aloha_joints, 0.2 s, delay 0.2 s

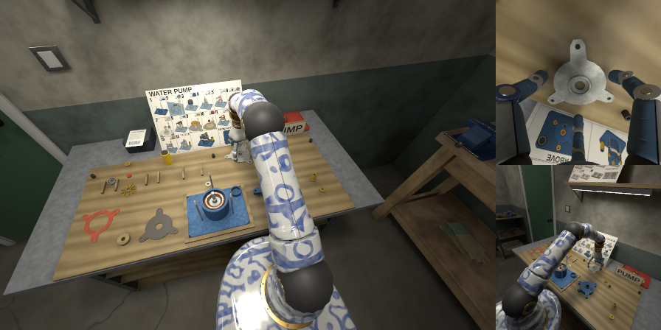R joints -3 51 -4 69 4 59 -88, 644 -1 47, 1 0 -100, 7 100 0, 101, tips 0 -59 147, 51 29 147, -51 29 147. Torso joints 524. Base. Camera 14 131 704, 62 -17 -77, -26 -97 0
[-0.044, 0.886, -0.077, 1.212, 0.065, 1.036, -1.537, 0.71, 0.000, -0.059, 0.147, 0.051, 0.029, 0.147, -0.051, 0.029, 0.147, 0.524, 0.000, 0.000, 0.000]

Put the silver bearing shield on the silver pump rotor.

[-0.049, 0.912, -0.074, 1.225, 0.063, 0.991, -1.530, 0.72, 0.000, -0.059, 0.147, 0.051, 0.029, 0.147, -0.050, 0.029, 0.147, 0.524, 0.000, 0.000, 0.000]
